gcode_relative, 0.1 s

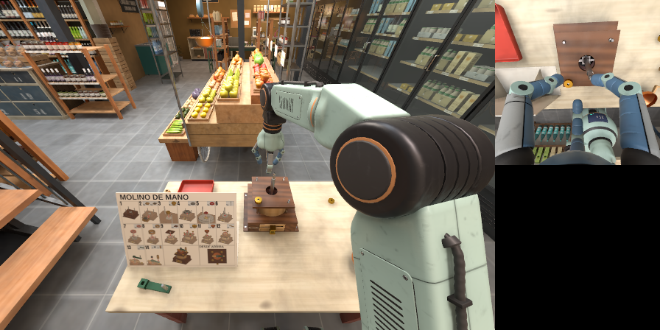R 532 132 304, 0 1 -100, -54 -84 -1, 49, tips 0 -33 146, 28 16 147, -28 16 147. Base. Head 0 41. Camera 59 210 717, 75 0 -66, 0 -100 0

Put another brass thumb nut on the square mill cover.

G91 G1 X3.1 Y-23.1 Z-0.5 A-0.1 B0.1 C2.7 S49.2
